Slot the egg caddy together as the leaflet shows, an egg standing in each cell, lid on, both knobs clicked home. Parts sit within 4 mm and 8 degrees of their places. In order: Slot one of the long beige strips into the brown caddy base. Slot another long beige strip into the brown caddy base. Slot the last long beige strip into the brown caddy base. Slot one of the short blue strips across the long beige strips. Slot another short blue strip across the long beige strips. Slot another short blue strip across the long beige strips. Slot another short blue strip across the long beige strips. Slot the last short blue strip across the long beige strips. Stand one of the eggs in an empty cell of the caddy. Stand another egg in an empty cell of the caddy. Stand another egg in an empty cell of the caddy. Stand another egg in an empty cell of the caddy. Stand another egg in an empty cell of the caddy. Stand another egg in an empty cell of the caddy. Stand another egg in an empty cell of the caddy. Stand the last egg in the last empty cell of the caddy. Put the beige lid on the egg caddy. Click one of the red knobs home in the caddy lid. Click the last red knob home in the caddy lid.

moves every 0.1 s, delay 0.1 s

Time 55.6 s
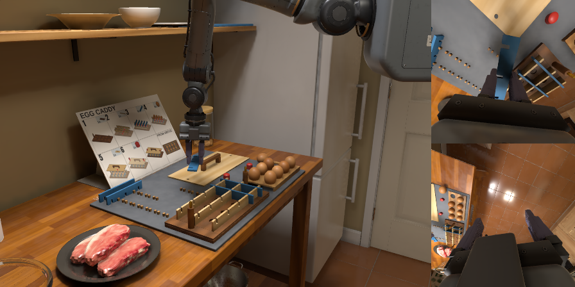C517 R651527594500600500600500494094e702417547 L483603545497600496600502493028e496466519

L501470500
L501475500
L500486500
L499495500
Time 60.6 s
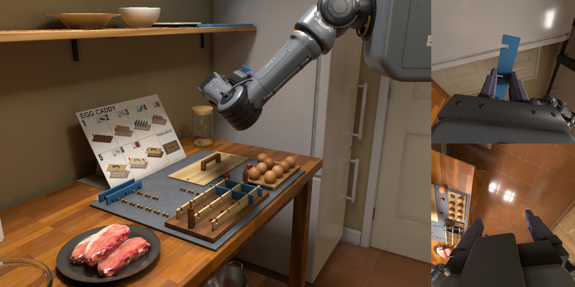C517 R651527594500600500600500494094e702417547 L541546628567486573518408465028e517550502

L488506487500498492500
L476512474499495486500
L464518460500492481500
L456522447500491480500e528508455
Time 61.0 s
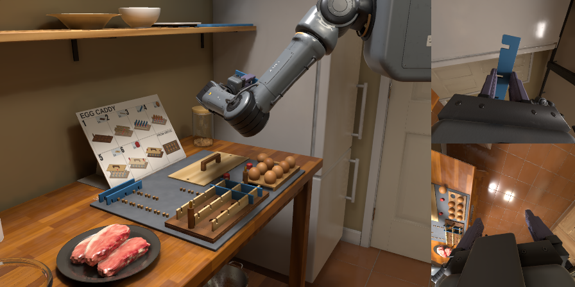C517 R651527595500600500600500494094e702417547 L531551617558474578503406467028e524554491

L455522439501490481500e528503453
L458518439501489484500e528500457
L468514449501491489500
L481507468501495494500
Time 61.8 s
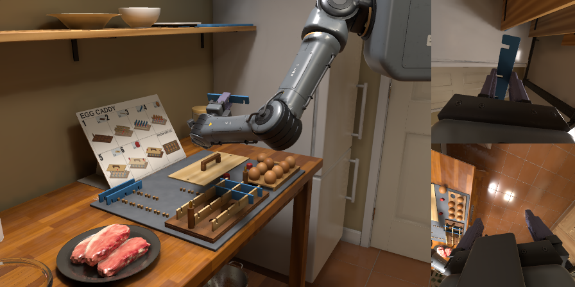C517 R651527594500600500600500494094e702417547 L511560588536461585485408464028e537554471

hold
hold
L500500500500500500510
L500500500500500500507
hold
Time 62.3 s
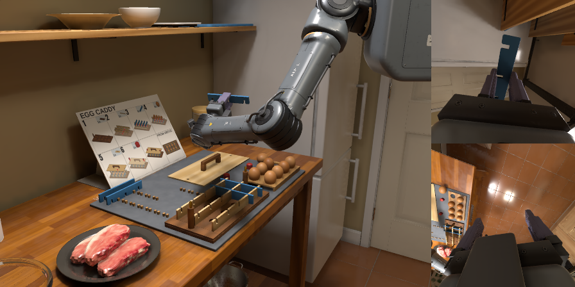C517 R651527594500600500600500494094e702417547 L512560588536461585485408464033e537554471

hold
hold
hold
hold
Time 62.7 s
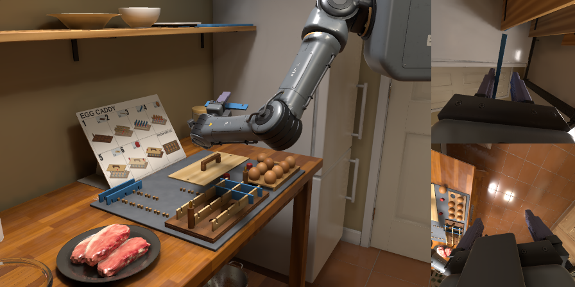C517 R651527594500600500600500494094e702417547 L512560588536461585485408464035e537554471

hold
L500500500500500500464
hold
hold
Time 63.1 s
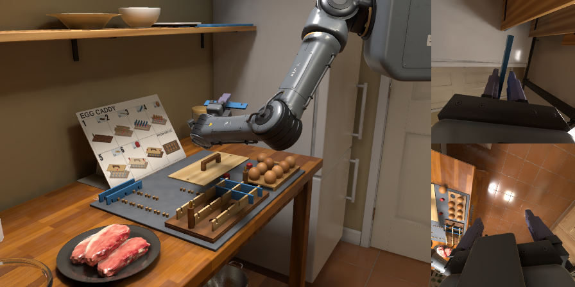C517 R651527594500600500600500494094e702417547 L512560588536461585485408464010e537554471

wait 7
L500499501
L502499503
L504500506499502500500
L507500509498503501500e491496502
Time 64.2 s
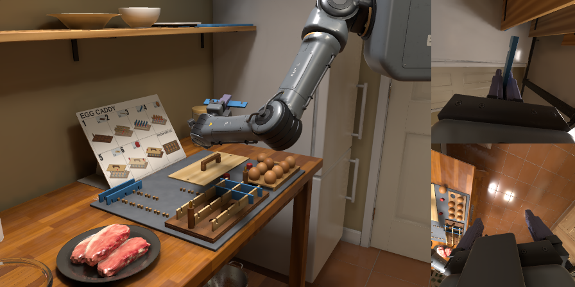C517 R651527594500600500600500494094e702417547 L512559589537461585485408465010e536554472

L510499513497504502500e487494503
L514500516497506502500e484492506
L517500518496507502500e481490508
L520501518495508503500e479488509
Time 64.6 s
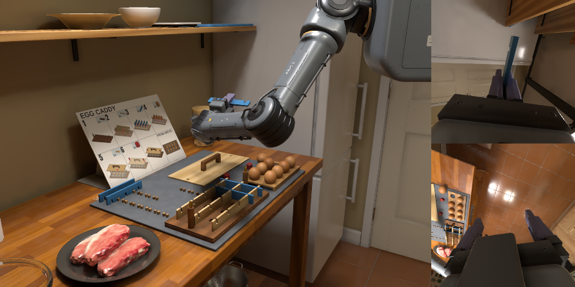C517 R651527594500600500600500494094e702417547 L517559595544466583484406470010e529551474

L523503518495509503500e476486511
L524504518494510504500e474483513
L526505516494510505500e472480515
L527507513494510505500e472477516
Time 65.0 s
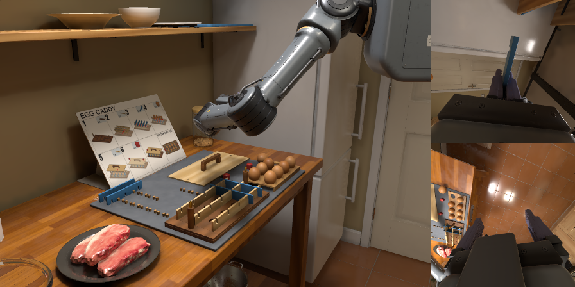C517 R651527594500600500600500494094e702417547 L526560602555474579485403478010e521546478

L528510510493511506500e472475519
L528511508493512507500e472473522
L526513504493512507500e472471525
L524515500494512508500e474468526
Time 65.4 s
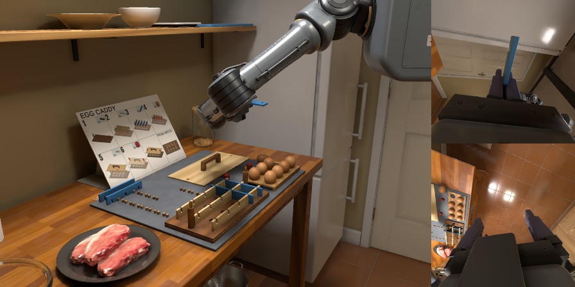C517 R651527594500600500600500494094e702417547 L540565608572489569493401491010e506532489

L522516496494512508500e477466528
L519517493494511509500e479464530
L515518490494511509500e482463531
L511518486494511509500e485462533
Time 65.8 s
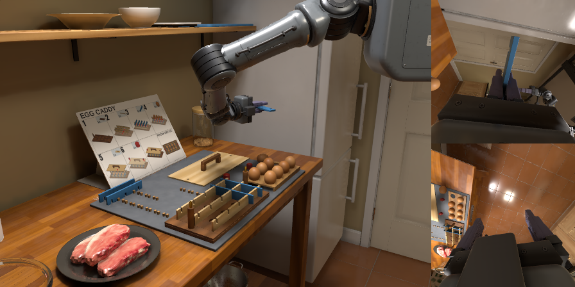C517 R651527595500600500600500494094e702417547 L548571606582502557503400500010e498520499

L506516485495510509500e489463534
L503515483496509509500e493465534
L499514483497509508500e497467534
L496512483497508508500e499471529
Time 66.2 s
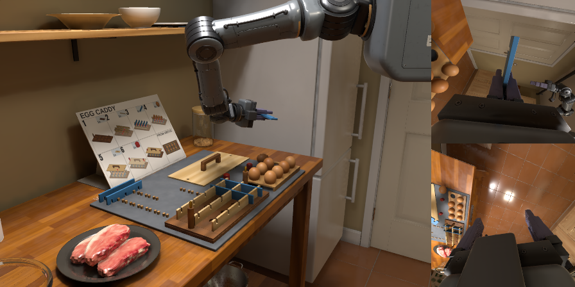C517 R651527594500600500600500494094e702417547 L551579600588518543517402506010e493504513

L492510482497507509500e500475522
L488511477496508509500e502474520
L481508475497509510500e503472520
L475505472497509511500e505468519
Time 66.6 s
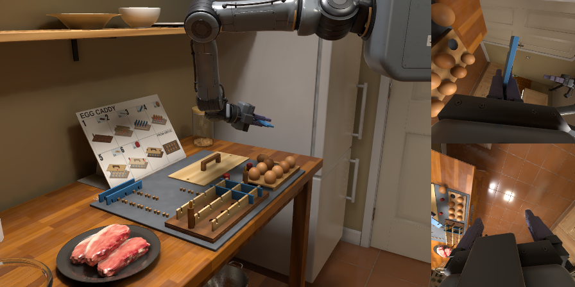C517 R651527594500600500600500494094e702417547 L547584590589534530533406508010e494489527

L472500473498508510500e507468518
L471497476498507509500e507473517
L471494478498506508500e508475515
L472490481499505508500e508477513
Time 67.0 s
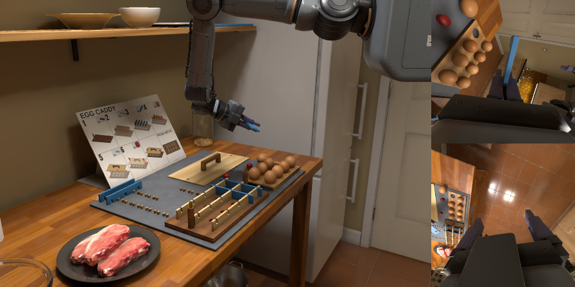C517 R651527594500600500600500494094e702417547 L534584578586548519548412507010e497476534

L474489485499504507500e508480511
L479489488499503505500e506485508
L483490490499502503500e505489506
L487492492500501503500
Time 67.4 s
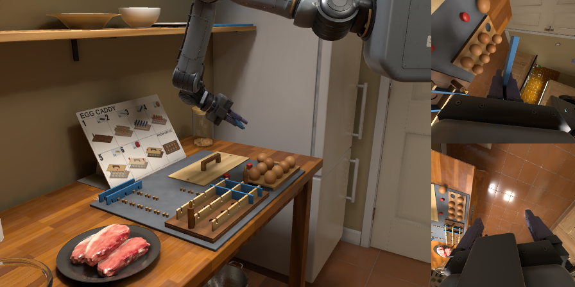C517 R651527594500600500600500494094e702417547 L525580572582556514556417505010e499469537

L491495495500501502500
L496497498
hold
L500500500
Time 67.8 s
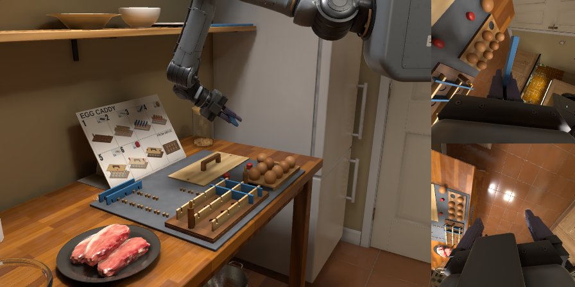C517 R651527594500600500600500494094e702417547 L521577570580558512558419504010e500467538

hold
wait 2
L499501499500499501500
L496504496499496503500
L492508493499492506500
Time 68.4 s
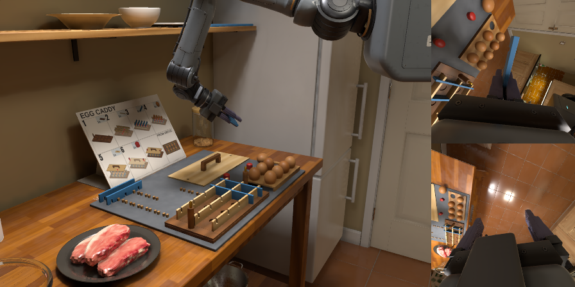C517 R651527594500600500600500494094e702417547 L520577570580559514559419505010e500466538

L487512488498489508500e500492493
L482515482497486511500e500489489
L478518474495483514500e501487487
L474520465493480517500e501486486
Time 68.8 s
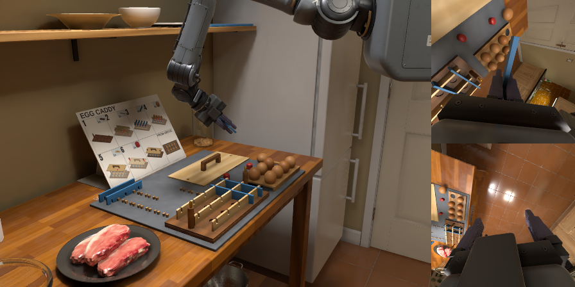C517 R651527594500600500600500494094e702417547 L514583563567570525567429520010e500463536

L471521455491478519500e501485483
L470520444488478520500e501486481
L473518433485478519500e501487479
L478514427484480518500e501489478
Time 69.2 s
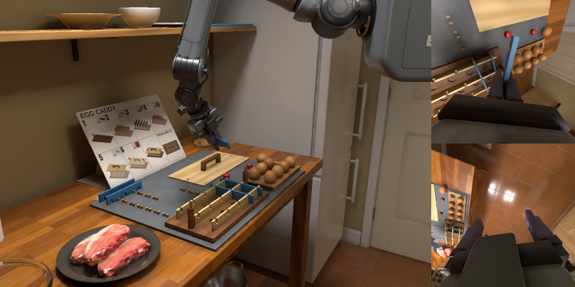C517 R651527594500600500600500494094e702417547 L501592541535589529572455553010e501457528

L485510426483482516500e501491478
L492505429484485513500e501493480
L498502436486488510500e500495482
L503500446489491508500e500497484
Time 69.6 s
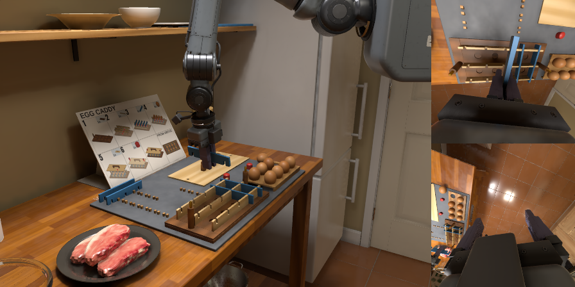C517 R651527594500600500600500494094e702417547 L496596510509599512561485578010e501454519

L505499458491494506500e500498487
L505498470494496504500e501498491
L503498482496497502500e501499494
L501500492
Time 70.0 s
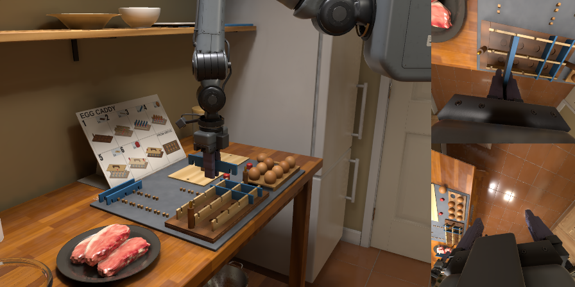C517 R651527594500600500600500494094e702418547 L498595492500600500554500584010e501452512

L500500499
hold
hold
L500513500
L500526500
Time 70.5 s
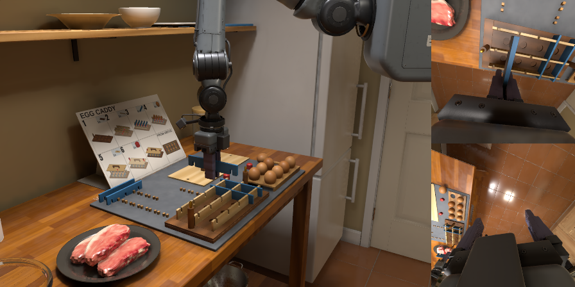C517 R651527594500600500600500494094e702417547 L498596492500600500554500584010e500455512

L501535500
L500537500
L501533500
L500527500
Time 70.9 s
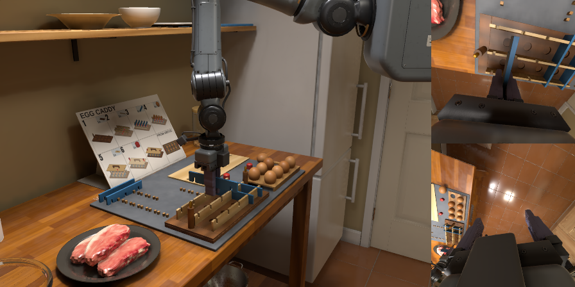C517 R651527594500600500600500494094e702417547 L498609492500600500554500584010e496466512

L499521500
L500516500
L500508500
L500502500
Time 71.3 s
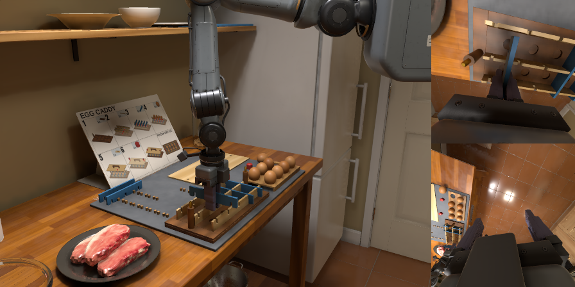C517 R651527594500600500600500494094e702417547 L498620492500600500554500584010e493477512

hold
hold
L500506500
L500512500
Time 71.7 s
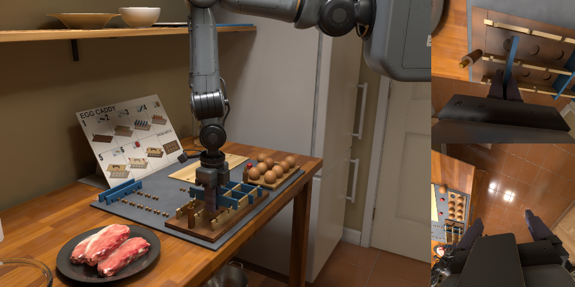C517 R651527594500600500600500494094e702417547 L498620492500600500554500584010e493477512

L501513500
L500510500
L499507500
L500505500500500500510
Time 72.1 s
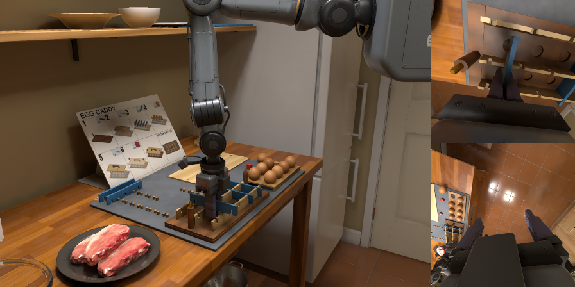C517 R651527594500600500600500494094e702417547 L498625492500600500554500584010e493482513

L500502500500500501504
hold
hold
L500499500
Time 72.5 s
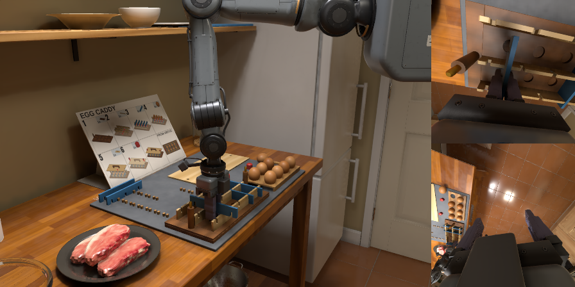C517 R651527594500600500600500494094e702417547 L498626492499600500554501584019e492484513

L500493500
L499487500
L497485501
L496486503
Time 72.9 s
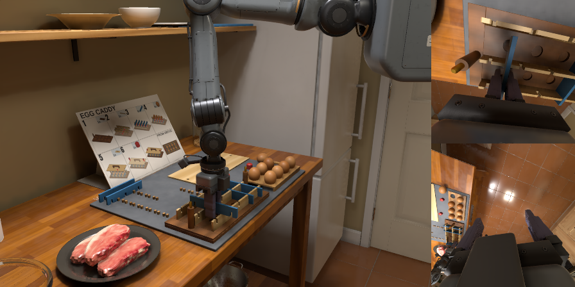C517 R651527594500600500600500494094e702417547 L498622492499600500554501584014e493479513

L492489506
L489492508
L488495508
L490497506
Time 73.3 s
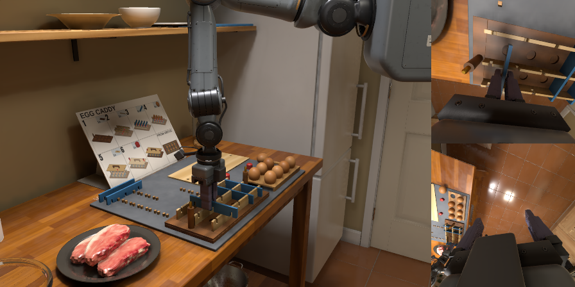C517 R651527594500600500600500494094e702417547 L494618495499600500554501584014e494474512

L495499504
L498500501
hold
L500500500500500500486
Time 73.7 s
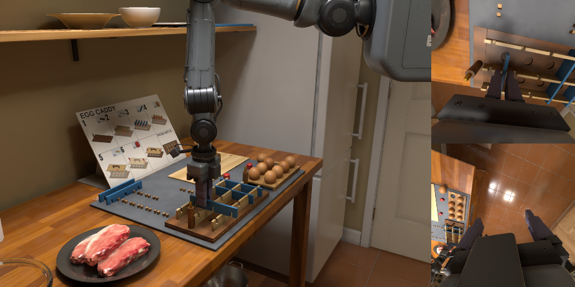C517 R651527594500600500600500494094e702417547 L492617496499600500554501584014e494474512

hold
hold
hold
hold
hold
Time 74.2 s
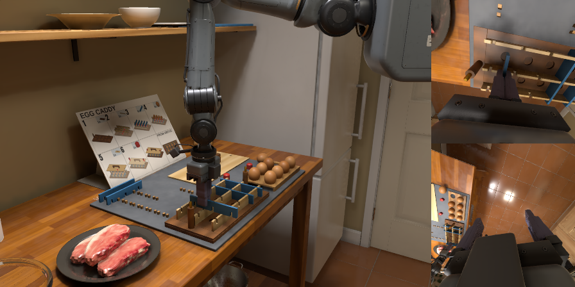C517 R651527594500600500600500494094e702417547 L492617496499600500554501584005e494474512

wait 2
L499491499
L496484499
L487486497
L482494496
